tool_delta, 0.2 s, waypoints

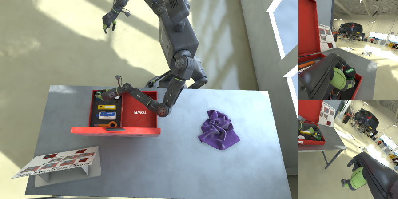R -264 1183 1045, -14 98 -12, -78 -19 -60, 27, tips 15 17 125, 15 76 125, 7 43 74, -10 40 66, -21 39 59. L -336 1365 632, -75 57 33, 57 31 76, 26, tips 14 -18 125, 15 -72 125, 7 -45 63, -10 -43 56, -22 -42 51. Base. Camera 2278, 2 92 40, 100 -2 0

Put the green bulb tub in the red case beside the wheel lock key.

R500500500500500500499t500500500m500500500r500500500l500500500 L497491511497500496485t502486497i502514497m500500500r500500500l501501501 B500500500
